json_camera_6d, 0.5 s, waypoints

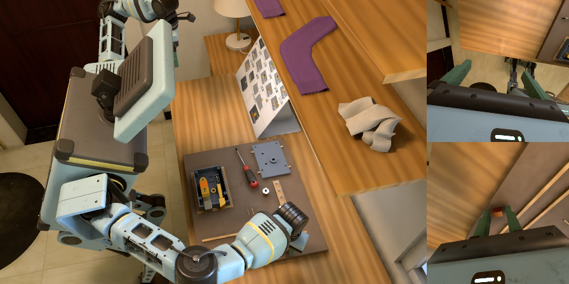R 232 341 1130, 8 63 78, -84 -38 39, 32. L -148 -338 1352, 7 63 78, 13 77 -63, 110. Base. Camera 1152, -7 -63 -78
{"right": {"position": [0.232, 0.341, 1.130], "rotation": [-0.537, 0.681, -0.498, -0.840, -0.378, 0.389], "gripper": 0.032}, "left": {"position": [-0.148, -0.338, 1.352], "rotation": [0.989, -0.143, 0.023, 0.126, 0.767, -0.630], "gripper": 0.110}, "base": [0.000, 0.000, 0.000]}

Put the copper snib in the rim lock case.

{"right": {"position": [0.232, 0.342, 1.129], "rotation": [-0.537, 0.681, -0.498, -0.840, -0.378, 0.388], "gripper": 0.014}, "left": {"position": [-0.148, -0.338, 1.352], "rotation": [0.989, -0.143, 0.023, 0.126, 0.767, -0.630], "gripper": 0.110}, "base": [0.000, 0.000, 0.000]}
